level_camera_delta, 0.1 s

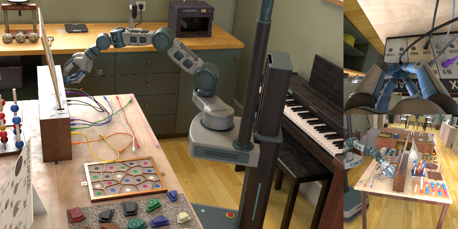R -459 782 1846, -68 72 -12, -38 -49 -79, 1, tips 0 -12 157, 14 0 157, 0 8 155, -12 0 158. Base. Camera 925, 3 45 89, 100 -7 0

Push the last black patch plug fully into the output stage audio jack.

R504500502499495504521t500490500i507500500m500511502r493500500 B500500500
